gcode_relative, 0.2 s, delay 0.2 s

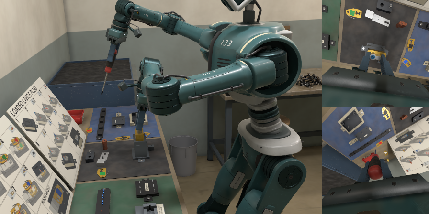R 492 -307 307, 33 -6 -94, 32 95 5, 29. L 409 -12 117, 24 0 -97, -1 -100 0, 29. Base. Camera 451 1126 554, -10 -94 -31, -99 12 -4

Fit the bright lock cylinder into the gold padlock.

T1 G91 G1 X0.0 Y0.0 Z0.0 A0.0 B0.0 C0.0 S0.0
T2 G91 G1 X0.3 Y-0.5 Z-5.1 A0.0 B0.0 C0.0 S0.3
